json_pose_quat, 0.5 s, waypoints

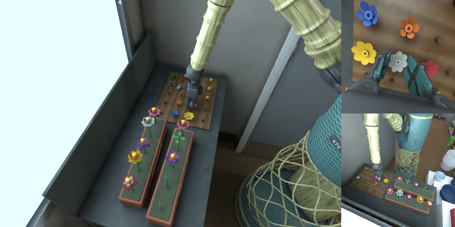R 535 -508 47, 1 0 -100, -47 -88 0, 42. Base. Camera 808 222 912, -13 -62 -78, -97 22 -2
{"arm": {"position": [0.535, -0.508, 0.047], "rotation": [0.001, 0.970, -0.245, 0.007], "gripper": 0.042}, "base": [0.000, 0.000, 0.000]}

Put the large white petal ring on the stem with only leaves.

{"arm": {"position": [0.551, -0.480, 0.131], "rotation": [0.002, 0.969, -0.245, 0.004], "gripper": 0.038}, "base": [0.000, 0.000, 0.001]}
